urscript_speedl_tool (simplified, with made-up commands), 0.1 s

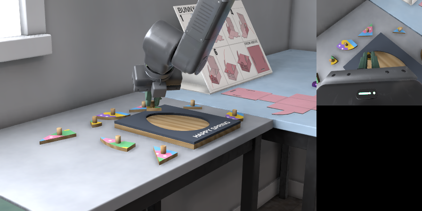R -14 318 1190, -12 75 65, 98 0 18, 10. Camera 1158, 0 27 96, 100 0 0

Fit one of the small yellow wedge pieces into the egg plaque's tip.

speedl(in_tool([-0.036, 0.004, 0.039, 0.00, 0.00, 0.00]), a=5)
rq_move(255)
